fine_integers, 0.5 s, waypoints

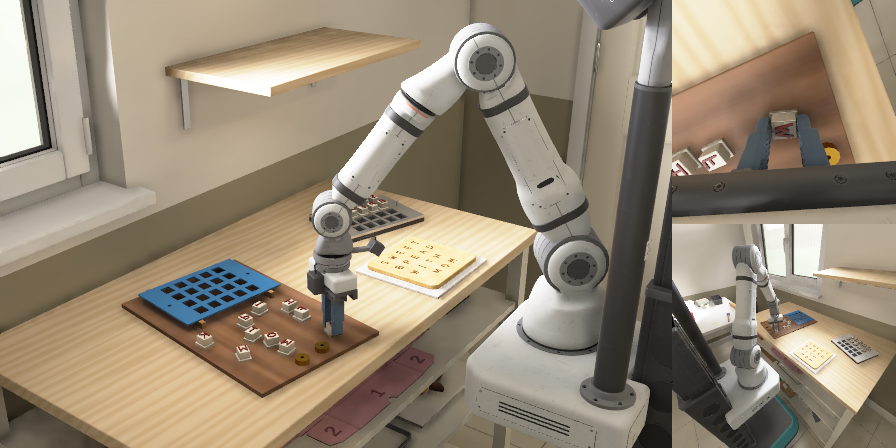R 416 239 30, 0 0 -100, -88 48 0, 25. Base. Camera -370 1370 834, 52 -76 -40, -82 -57 0
41619,23875,3014,15970,-27034,-37,2536,0,0,0

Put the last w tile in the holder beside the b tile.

41619,23875,3814,15969,-27033,-36,0,-1,1,0
